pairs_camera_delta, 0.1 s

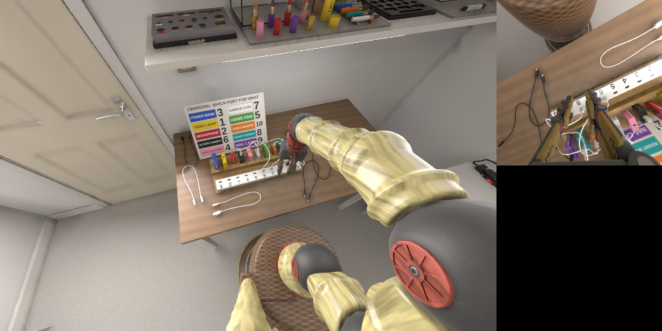R 163 19 743, -1 49 87, -99 -14 7, 27. Base. Camera 824, 0 -51 -86

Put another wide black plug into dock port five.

position x=+53 y=+27 z=+6 rotation rx=-0.7 ry=+3.7 rz=+4.1 | base forward=+0 left=+0 turn_left=+0.0
